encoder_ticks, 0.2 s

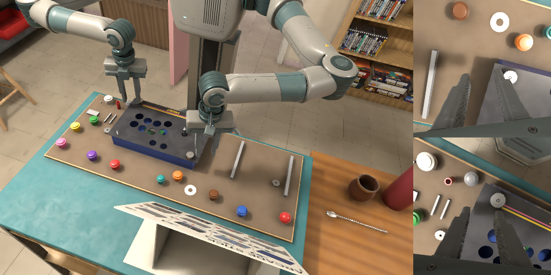R joints 82 36 -85 124 -95 94 69, 484 -133 110, 0 0 -100, -31 95 0, 38. L joints 86 39 -88 102 -94 90 -94, 614 199 115, 1 0 -100, 40 -92 0, 38. Torso joints 714. Base. Camera 1128 319 825, -62 -15 -77, -32 94 8
2979,2461,1083,3458,964,3118,2835,38,3025,2492,1051,3206,980,3073,982,38,714,0,0,2048

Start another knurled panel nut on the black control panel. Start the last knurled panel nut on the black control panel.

2988,2476,1072,3394,962,3101,2398,38,3015,2579,1048,3229,975,3061,1079,38,714,0,0,2048
